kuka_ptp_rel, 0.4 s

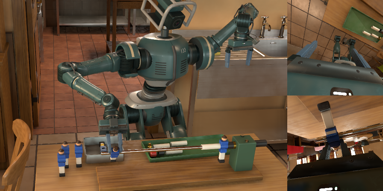R joints 80 81 -89 106 -138 45 60, 554 -461 156, 77 -18 -61, 23 97 0, 31. L joints -14 136 42 110 139 -91 44, 345 234 372, 0 0 -100, 0 -100 0, 110. Torso joints 363. Base. Camera 1870 -972 984, -83 39 -39, 41 91 5

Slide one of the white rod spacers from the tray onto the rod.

R: PTP_REL {A1 -0.84, A2 0.48, A3 -0.10, A4 1.21, A5 -4.03, A6 -0.87, A7 3.19}
R: GRIP(51.8)
